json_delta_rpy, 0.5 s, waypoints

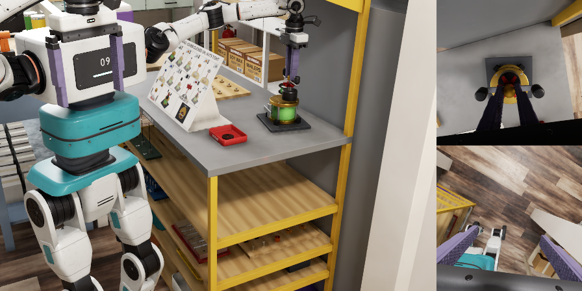R 385 -215 390, 0 0 -100, 0 -100 0, 128. L 263 730 189, 0 0 -100, 89 -46 0, 24. Base. Camera 1231 -768 727, -60 68 -43, 75 67 1

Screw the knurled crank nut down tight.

{"right": {"position": {"x": -0.6, "y": -0.5, "z": -0.2}}, "left": {"position": {"x": 0.6, "y": -0.8, "z": 0.2}, "rotation": {"roll": 0.0, "pitch": 0.0, "yaw": -0.3}, "grip": 0.28}}
